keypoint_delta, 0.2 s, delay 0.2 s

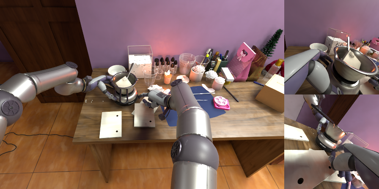R 49 627 533, -20 95 24, -59 -32 75, 0, tips 36 86 104, 30 126 132, 5 28 84, -11 25 77. L -125 587 603, 77 64 -9, -11 0 -99, 92, tips 17 3 137, 28 -107 138, 6 -106 138, -16 -102 134. Camera 634, 1 71 70, 100 -2 0

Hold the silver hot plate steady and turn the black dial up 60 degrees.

R499506504501500497501501497t500500500i500497501m500500499r500500500 L501504500501499513498501483t499491501i500504501m500502500r500501500
